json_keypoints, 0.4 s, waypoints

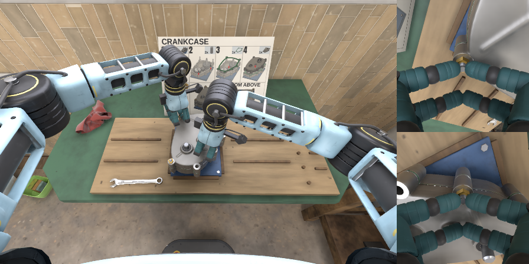R 412 -31 105, 3 7 -100, -91 41 0, 3, tips 19 -9 109, 19 10 109, -19 6 108, -19 -6 108. L 530 78 105, -3 7 -100, -90 -43 0, 3, tips 19 9 109, 19 -10 109, -19 -6 108, -19 6 108. Base. Head 0 55. Camera 124 0 607, 57 0 -82, 0 -100 0
{"right": {"points": [408.2, -39.8, 225.0, 422.5, -35.9, 105.3, 401.3, -26.5, 105.3], "thumb": [18.5, -9.4, 109.1], "index": [18.6, 10.1, 108.6], "middle": [-18.6, 6.1, 108.0], "ring": [-18.6, -6.5, 107.6]}, "left": {"points": [533.9, 69.1, 225.0, 519.7, 72.9, 105.4, 540.7, 82.9, 105.4], "thumb": [18.6, 9.4, 109.0], "index": [18.6, -10.0, 108.8], "middle": [-18.6, -6.1, 108.2], "ring": [-18.6, 6.3, 108.3]}, "base": [0.0, 0.0, 0.000], "head": [0.000, 0.961]}

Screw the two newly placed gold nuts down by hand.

{"right": {"points": [409.8, -41.8, 222.3, 427.4, -42.6, 102.8, 405.9, -24.7, 102.7], "thumb": [18.5, -13.5, 109.0], "index": [18.6, 13.1, 108.6], "middle": [-18.6, 9.3, 108.3], "ring": [-18.6, -9.6, 107.8]}, "left": {"points": [538.6, 70.4, 223.3, 522.7, 78.7, 103.9, 550.3, 83.3, 103.8], "thumb": [18.6, 13.4, 109.0], "index": [18.6, -13.1, 108.9], "middle": [-18.6, -9.3, 108.5], "ring": [-18.6, 9.4, 108.6]}, "base": [0.1, 0.2, 0.000], "head": [0.002, 0.961]}
